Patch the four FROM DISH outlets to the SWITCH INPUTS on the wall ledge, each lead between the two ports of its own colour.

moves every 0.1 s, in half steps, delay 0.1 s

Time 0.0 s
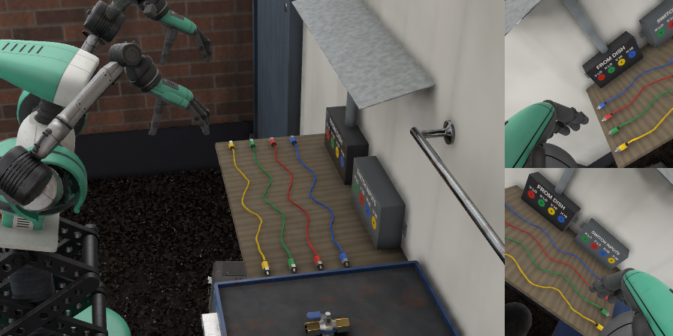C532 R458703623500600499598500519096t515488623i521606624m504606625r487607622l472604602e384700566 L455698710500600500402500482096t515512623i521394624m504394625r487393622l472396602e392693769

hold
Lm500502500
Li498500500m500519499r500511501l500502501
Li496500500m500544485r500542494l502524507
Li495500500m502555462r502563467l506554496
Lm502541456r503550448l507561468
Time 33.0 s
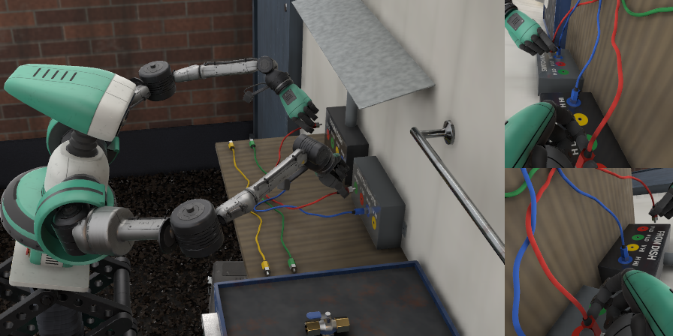C532 R559756632566575495483521596003t518533606i519559607m506545563r490543556l478542551e472728559 L544757718565576507488500599003t517466606i518441608m506455563r490457556l478458551e431732748

R508534504 L510530499498506506500e519504485
R510524501500500504500 L508520502500504502500
R508514502 L508514500
R506506502 L506508502
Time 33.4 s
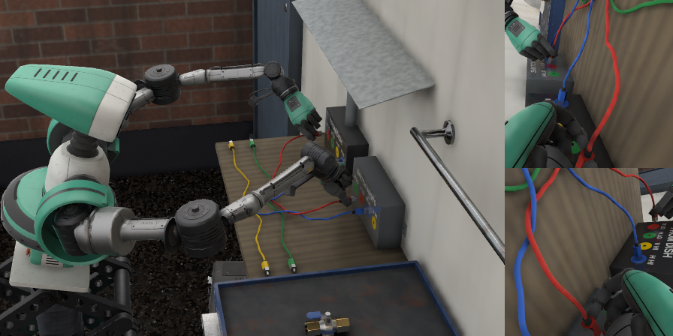C532 R561762633562578495482520596003t518533606i518559607m506545562r490543556l478542551e473731563 L546763718562578505492500600003t517466606i518441608m506455563r490457556l478458551e434733746

R504502502
R502500500 L500498500
hold
L500498500
hold
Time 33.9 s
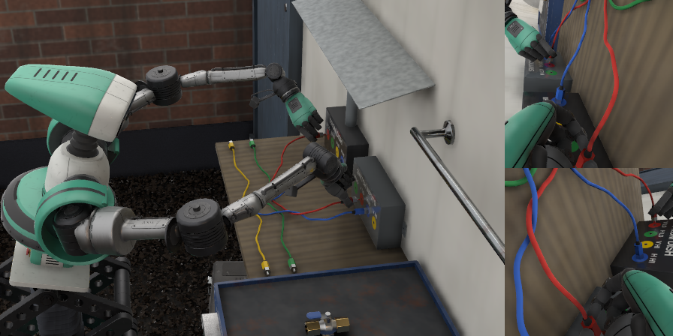C532 R562763633562578495482520596003t518533606i518559607m506545562r490543556l478542551e474731564 L546763719562578505492500600003t517466606i518441608m506455563r490457556l478458551e435734745

R502500500500500498500 L502498502498498502500
L504498502498498504500
R506500502 L506498502
R508500502 L508498500
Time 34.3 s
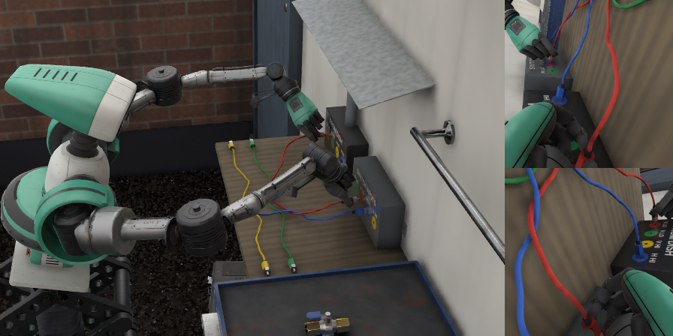C532 R562763633563578495482521596003t518533606i518559607m506545562r490543556l478542551e474731564 L547763719561579505491501600003t517466606i518441608m506455563r490457556l478458551e436734744

R510500503 L510498501
R508500504 L510500501
R506498502
Rt500512494i502489495 L504500500500498500500t501488494i502512493m500500499
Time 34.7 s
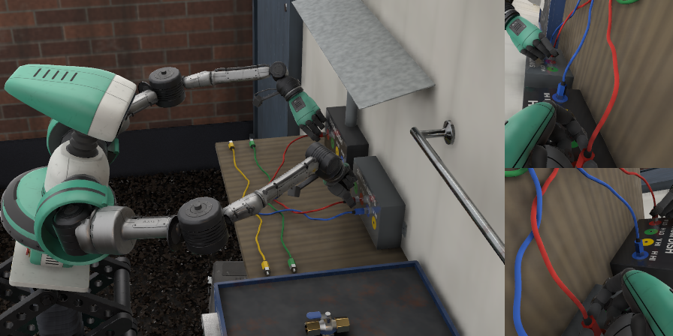C532 R563763634562578495482521596003t519533606i519559607m506545562r490543556l478542551e474732566 L549763719561579504492501600003t517466606i519441608m506455563r490457556l478458551e438734742

Rt500514492i502487493 Lt501486493i503514492
Rt501516491i503485492 Lt501484491i503516490
Rt501518490i503483490 Lt502482490i504517489
R504498498t501521488i504481488 L502500502t502479488i504520487
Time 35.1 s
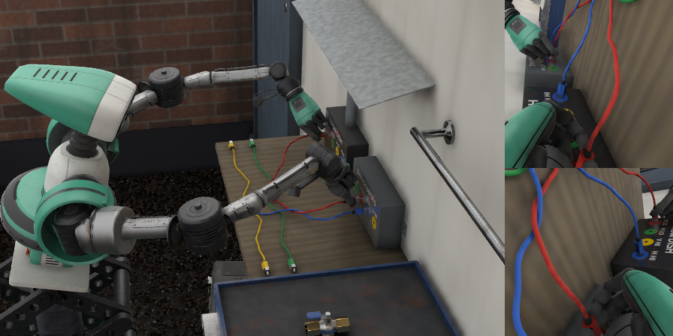C532 R564763634562578495482521596003t518534606i518558608m506545562r490543556l478542551e474732567 L549763719561579505491501600003t518466606i519442608m506455562r490457556l478458551e438734742

R506496500t501521487 L504502502
R508496500 L506502502
R512498501500498498500 L510504503500502500500i504520486
R514498499502496498500 L512504503500504500500
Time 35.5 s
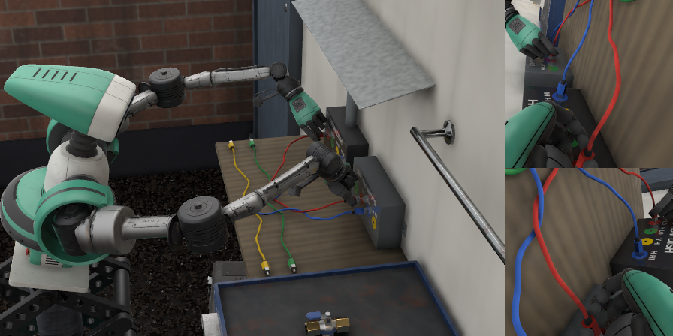C532 R564763634562578495482521596003t519534606i519559608m506545562r490543556l478542551e474732567 L549763719561579505491501600002t518466606i519441608m506455562r490457556l478458551e439734741

R516498499502492500500 L514504505500506500500
R518500499500492500500 L514502507500508500500
R518500499500492500500t500519488i504480486 L516502507500508500500
R518502501500492498500 L516502507500508500500
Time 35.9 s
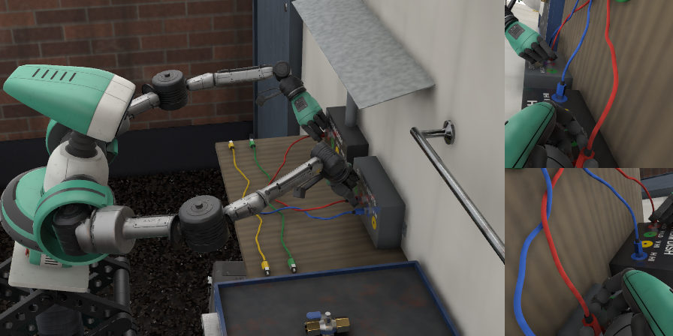C532 R565763634563578498477521595002t519535605i519559608m506545562r490543556l478542551e475733569 L550764719561579502496501600002t519465606i518441608m506455562r490457556l478458551e441735739

R518500501 L516502507500506500500
R520500499500496500500 L516504507
L516504507
Rt500519490
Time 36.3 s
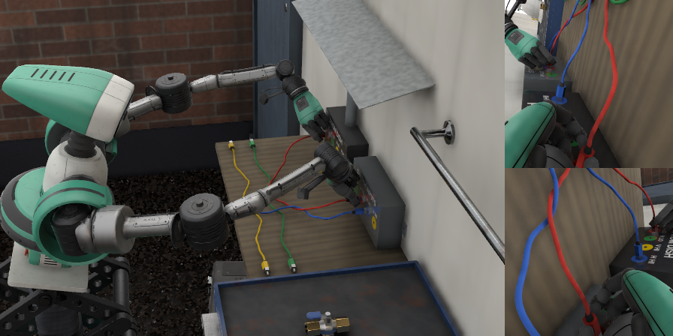C532 R566763634563578501473521594001t521535605i519559608m506545562r490543556l478542551e476733572 L551764719561579499500501600001t520464605i518441608m506455562r490457556l478458551e445735734

hold
hold
R510502497502504498500 L506502508500494500500
R504500496502508498500 L500502504500492500500
R500500496500508500500 L496502504500492500500
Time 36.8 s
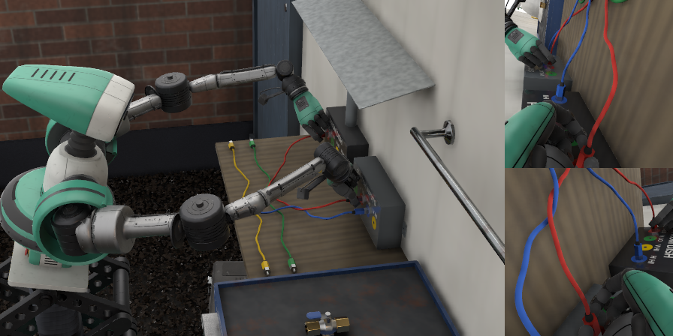C532 R566763634563577501474520594001t521536605i518559608m506545562r490543556l478542551e475733572 L551764719561579501498500600001t520464605i518441608m506455562r490457556l478458551e444735735

R496500494 L492502502
hold
hold
hold
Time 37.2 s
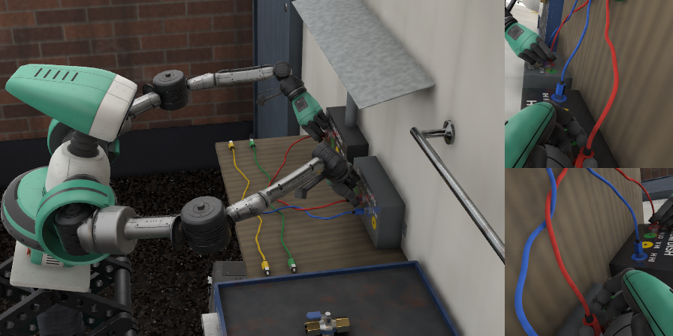C532 R566763634563578499476521595001t520536605i518559608m506545562r490543556l478542551e475733569 L550764719561579502496501600001t518464605i518441608m506455562r490457556l478458551e441735739

R500498496t500510495i502489494 L496498502t501490495i502512494
R500496496t501500500i500499500 L496498502500498500500t501500500i500501500
Rt500499500i500501500 L496496502t500501500i500499500
R500496498t500498500i500501500 L498496502t500501500i500499500
R500496498t500498499i500501499 Lt500502500i500499499
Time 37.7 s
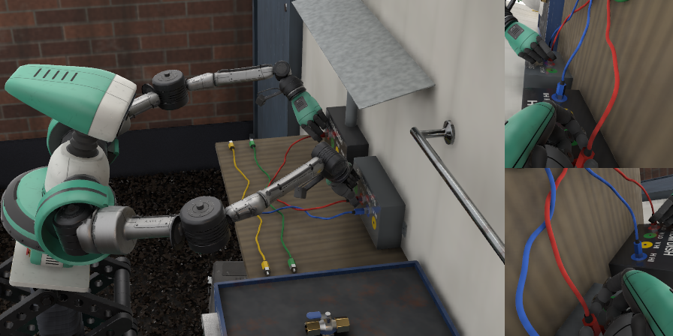C532 R565763634563578499476521595004t520534606i518561609m506545562r490543556l478542551e475733569 L550763720561579502495501600004t518466606i518439609m506455562r490457556l478458551e441735739

R498492498t500497500i500502499 L498494500t500503501i500499499
R494484496t499496501i499505499m500499504r500500503l500499503 L494484500t500506501i500495498m500501504r500502504l500501503
R488474493500502500500m500498507r500499504 L486472501t500504500m500501506r500501503
R475464477502510498500t499497501i500503499m500499508r500498507l501498506e486476459 L472462502500490500500t499502500m500500506r500502507l501502506e466476530
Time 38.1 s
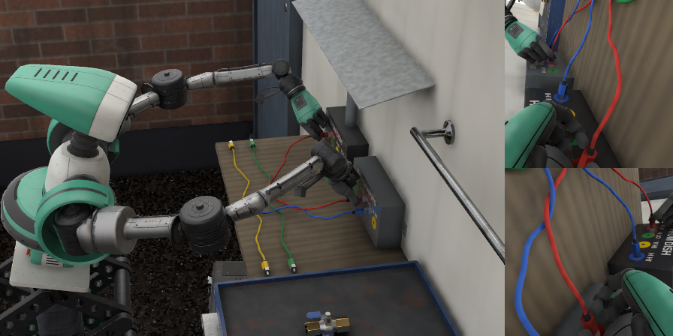C532 R565761633563578499476521595009t519530606i517566608m506544565r490542557l478541552e475732568 L550762720561579503495501600010t518470607i518435608m506456564r490458558l478459552e440734740

R462460462502520496500t499499500i500500499m500500506l501499503e474468431 L456460503502478498500i499500500m500500506r500500504l500501503
R449462445502538492500t499499500i500499500m500500505r500501503l500500503 L438462506504460498500i500501500m500500506r500500504l500500503
R440470439503552490500r500500502l500500502 L428468506504446496500r500500502l500500502
R440478435505562490500r500500502 L426476506504438494500r500500502
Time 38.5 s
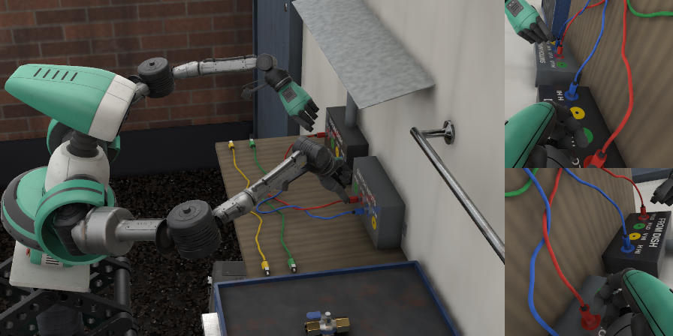C532 R557754625565575488495520598011t518529606i517566608m506543573r490541563l478540557e470727556 L540754721560578516476499597011t517471607i517434607m506456573r490458563l478460557e430729748

R442484437505564490500r500499503 L430484504504436494500m500500501
R444490437505566488500r500500501l501500501 L434490504504434496500r500501501l501500501e439464518
R446494439505566488500r500499501 L436494504504432496500r500501501
R446498439505566488500 L436496506506432496500
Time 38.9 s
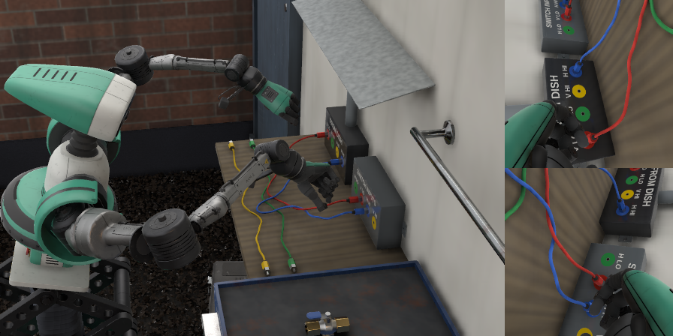C532 R546751611560571463538515591011t518528606i517566608m506543574r490541566l478540559e460722542 L526751724550575543437498577011t517471607i518434607m506456574r490459565l478460558e413723756

R449500441505566488500l500499501 L438500506506430496500r500500501l500501501
R451504445503566488500e485486491 L440504507506430494500r500500501
R453508447503566490500e492486500 L444508507506432494500e513474485
R455514446503566490500e500490506 L444514507506432496500e527480480
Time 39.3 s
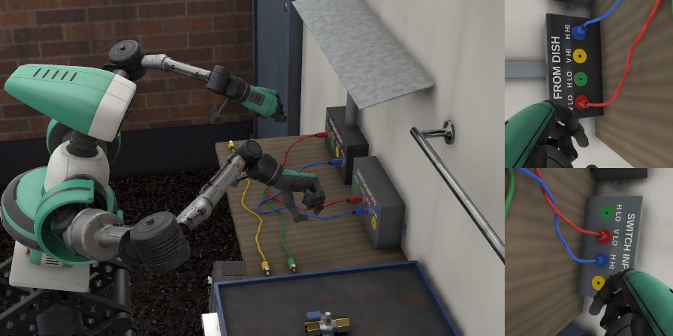C532 R535751599545569443574507566011t518528606i517566608m506543574r490540566l478539560e455720536 L513752726528572564409500541011t517471607i518434607m506456574r490460566l478461559e410719756

R457518448503564490500e504494508 L448518505506434496500e539486478
R461526456503558490500 L454526503504440498500
R470528468502548492500 L466530504504450498500
R481532479502536496500 L476534503504462500500
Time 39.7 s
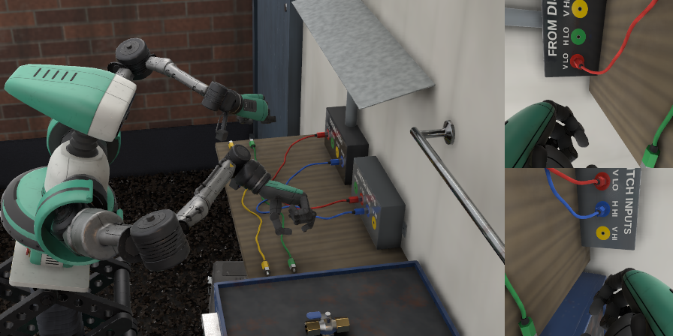C532 R526755589524569431595498531011t518528606i517566608m506543574r490540566l478539560e455719537 L502756727502570572400503500011t517471607i518434607m506456574r490460566l478461560e415716753

R487532487500522498500 L486532503502476500500
R494522494500512498500 L494520500502488500500
hold
hold
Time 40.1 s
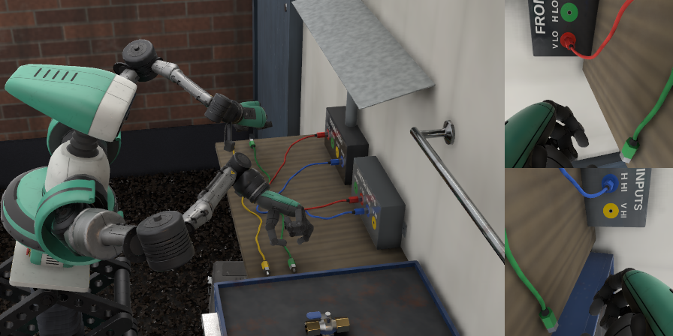C532 R523761586515569429598496517011t518528606i517566608m506543574r490540566l478539560e458721539 L500761728492569572401504485011t517471607i518434607m506456574r490460566l478461560e420716750

hold
R500514498 L498516498498500502500
R500530498500500502500 L498532498
R500546496 L498546498
R500550498e506510504 L500548498
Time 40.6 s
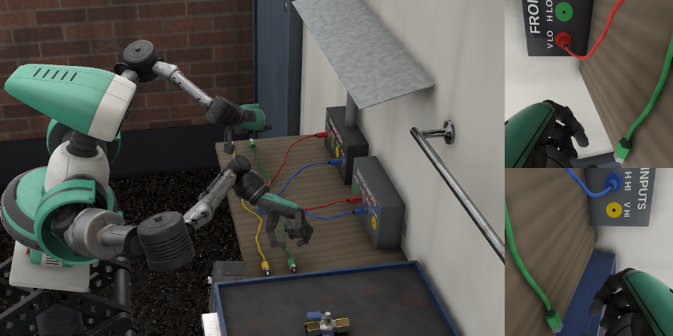C532 R523763586515569429598497517011t518528606i517566608m506543574r490540566l478539560e458722539 L499764728491569572401503485011t517471607i518434607m506456574r490460566l478461560e421717750

R498548498 L500548500
R498538500 L498540500
R498528500 L498528500e506504498
R500516500 L498516500
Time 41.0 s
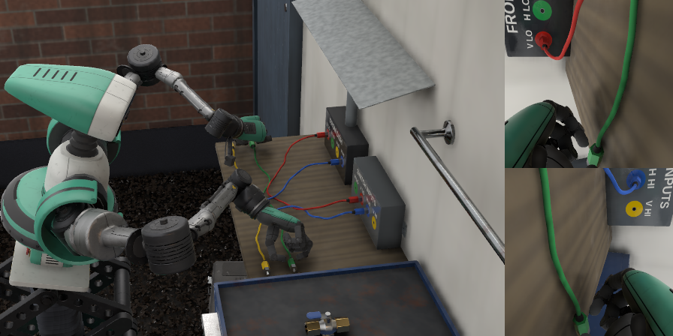C532 R523773586514569429598497517011t518528606i517566608m506543574r490540566l478539560e459724539 L499773727491569572401503485011t517471607i518434607m506456574r490460566l478461560e423721750

L500506500
Lt501501500
R500502500 L500502500
hold
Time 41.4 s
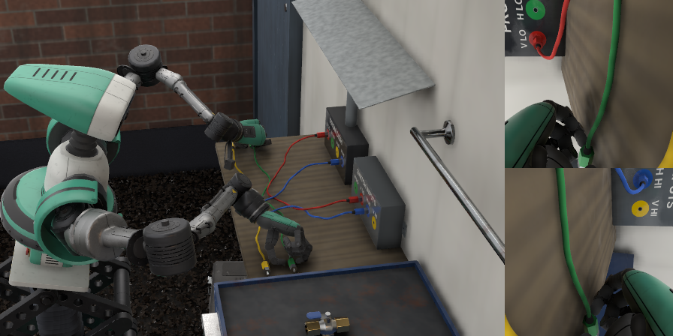C532 R523775586514569429598497517011t517528606i517566608m506543574r490540566l478539560e460725539 L499775727491569572401503485011t516471606i518434607m506456574r490460566l478461560e423720750

hold
Rt501504501i501495500 Lt501496500i500505500
L500502500
R500502500t501504500i501495500
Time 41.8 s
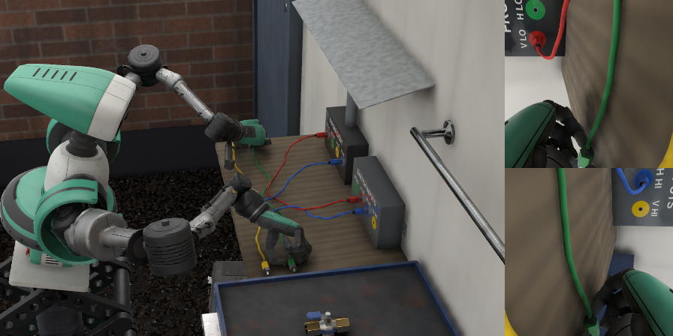C532 R523775586514569429598497517009t517530606i518564608m506543574r490540566l478539560e460725539 L499775727491569572401503485008t516470606i518436608m506456574r490460566l478461560e423720750

Ri501495500 Li501505500
Ri500495500 L500504500i500502500
Rt500501499i500496498r500501499l501500499 Lt501499499i501504498m500500499r500500499l501500499
Rt501506497i501493496m500500497r500500497l501500497 Lt501494497i501507496m500500497r500500497l501500497
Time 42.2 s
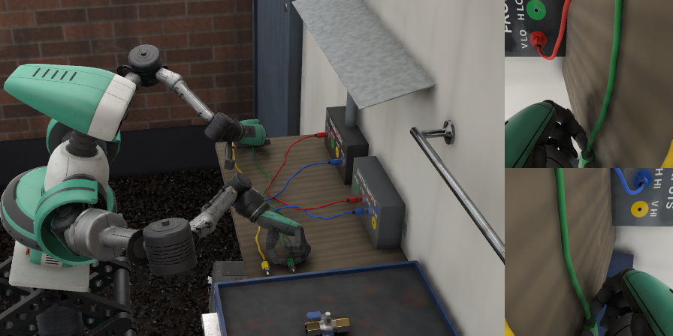C532 R523775586515569429598497517005t517532606i518560609m506543574r490540566l478539560e460725539 L499775727491569572401503485005t517468606i518439608m506456574r490460566l478461560e423720750

Rt501510495i502490493 Lt502491495i502510494
Ri502491495m500500497r500500497l501500497 Lt502491496i502509496m500500497r500500497l501500497
Rt502511496i502489495m500500497r500500497l501501497 Lt502490496i502511496m500500497r500500497l501499497
Rt502510496m500500497r500500497 Lm500500497
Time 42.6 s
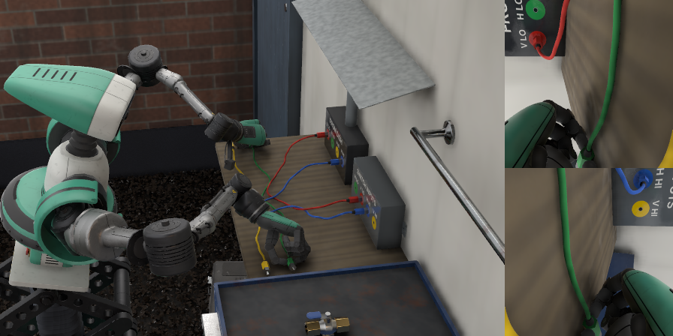C532 R523775586514569429598497517003t517533605i518560607m507543571r490540563l479539556e460725539 L499775727491569572401503485003t517467605i519440607m507456570r490460563l479461556e423721750

Rm500500497r500500497l500500498 Lm500500497r500500497l500500498
Rm500500497r500501497l500500498 Lt502490495m500500497r500500497l500500498
Rt502511495i502489495m500500497l500500498
R500500500 L500500500i502511495m500500497r500499498l500499498
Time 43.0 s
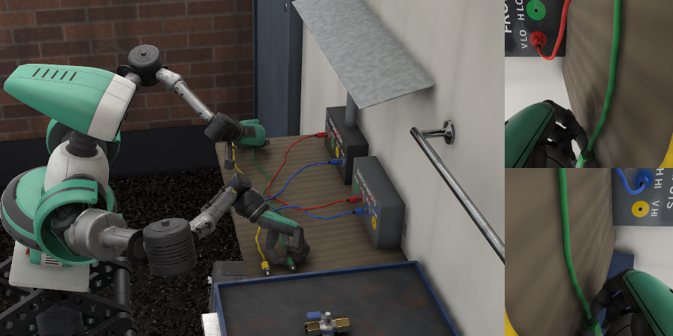C532 R523775586514569429598497517002t517533606i518559607m507543567r490540559l479540553e460725539 L499775727491569572401503485003t517466605i518440607m507456566r490460559l479460553e423720750

R502488500m500501497r500501498l500501499 L500490500
R502472504 L504474500500502502500
R507450514498492500500t501509495i502491495r500501498l500501499 L510450495502510502500t500491496i501509496m500499498r499499498l500499499
R512436529498480502500t500505497i501494497m500501499r500501499l500501499 L517434489502520502500t499495498i500506498
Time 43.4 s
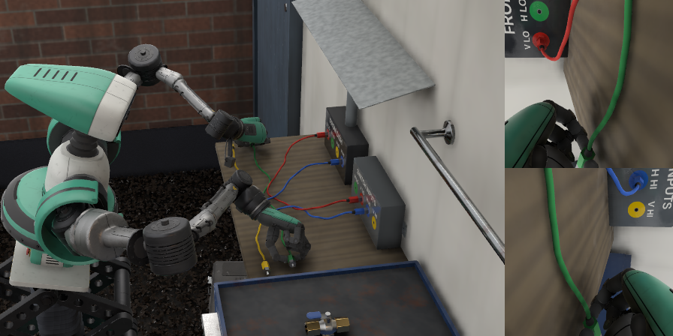C532 R524772586514569429598497517003t518533606i518558608m507544563r490541557l478541552e459724539 L500772727491569572401502486003t518466606i519441607m507456564r490459558l479459552e423720750

R521430549496464506500t500504498i501495498 L531430482502536506500t499496498i500505498m500499499l500499499
R530434566494450508500r499501499e497472512 L545436475502550508500i501505498r500498499e478484505
R537448578492440508500t500505498i501494497r499501499e499476514 L553448473503558510500t500494497i501506497e480488505
R537460582492438508500t500507497i502492496 L555460473503562510500t500493497i501507496e484498507
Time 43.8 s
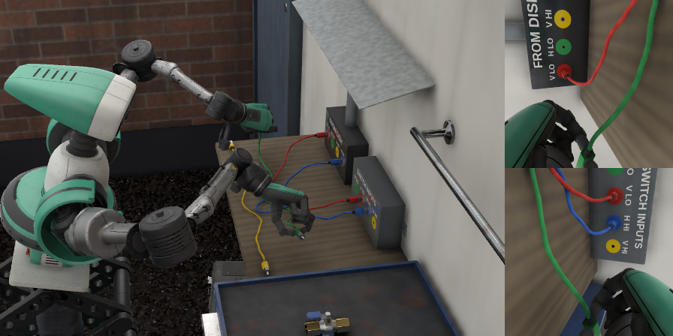C532 R529758597530567433590502543003t518533606i518559608m507545563r490542556l478541551e459720541 L507759723508567573401498513003t518466606i518441608m507455563r490457556l478458551e420717751

R537470580494438508500t500508496i502491495 L555470473503562510500t501492496i502508496e490504507
R537476580494438508500t500509495i502490495 L555476473503562510500t501491495i502509495e496504504
R539486580495438510500t500510494i501490494 L556482471503562510500t501489495i502510495
R541488582495438510500t501511495i502489494 L557486473502562508500i502511494
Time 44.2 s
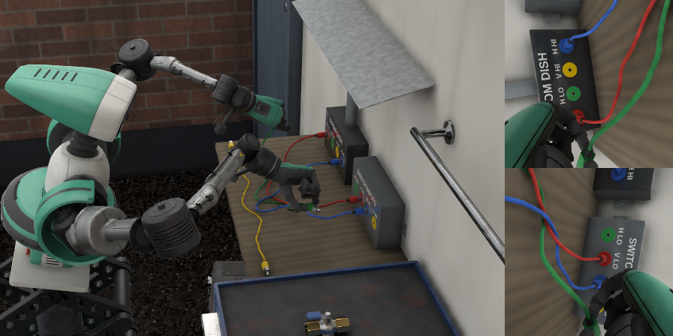C532 R537752614552566447564510576003t518533606i519558608m507545563r490543556l478541551e460717544 L519753717533567567415490552003t518466606i519441608m507455563r490457556l478458550e418717751

R541494580495436510500i502489494 L559494473502564508500t501488494
R541496580496436508500 L559496475503564510500
R543498578496438508500 L559498475503562510500
R542500574494440508500 L557500475503560510500
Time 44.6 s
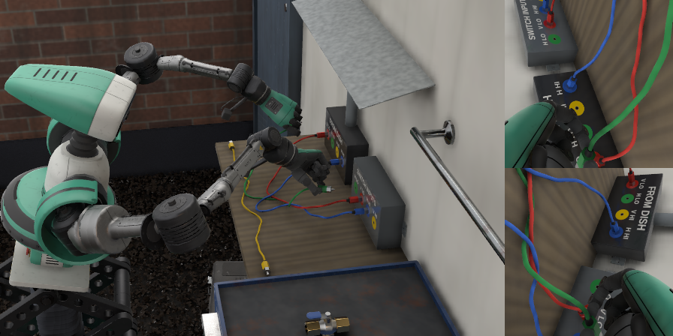C532 R546750630566568470527516595003t517534606i520558608m507545563r490543556l478541551e465719551 L531751711553569549445484582003t518466606i520441608m507455563r490457556l478458550e421719750

R538504564494444508500 L553504479502554508500
R533504552496454506500 L545504483502546506500
R528506536498466504500 L535506490502534504500
R521504523500476502500 L526506495502524504500e531508478
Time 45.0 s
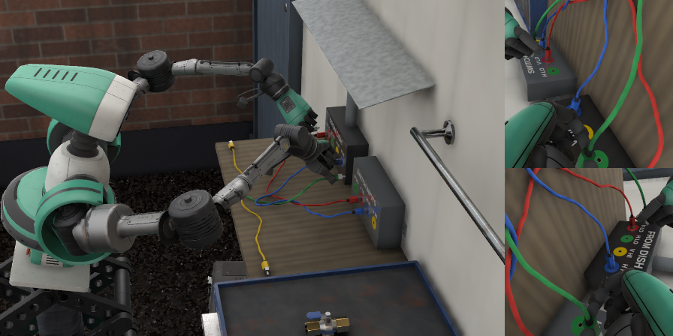C532 R554751643570571491492521598003t517534606i520558608m507545563r490543556l478541551e471724561 L542752707563571530477480595003t518466606i520441608m507455563r490457556l478458550e430723746

R513504509500488502500 L514504499
L504500500500504500500t501492496i500508496
Rt501507496i499493496 Lt500495498i499505498
Rt501504498i499495498 L498498500
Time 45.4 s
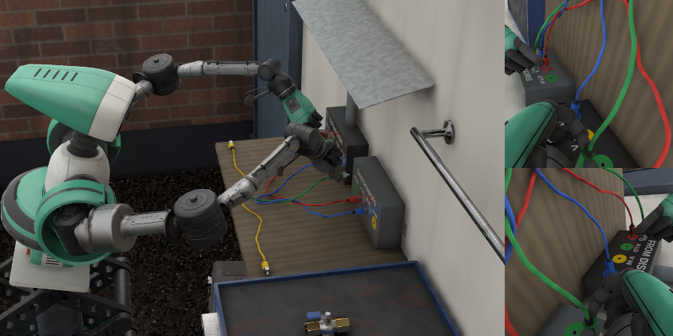C532 R556752645569572496484520597003t517534606i520558608m507545563r490543556l478541551e473726566 L545753706565572526485479597003t518466606i519441608m507455563r490457556l478458550e434724743

hold
hold
Ri501495497
R500498500
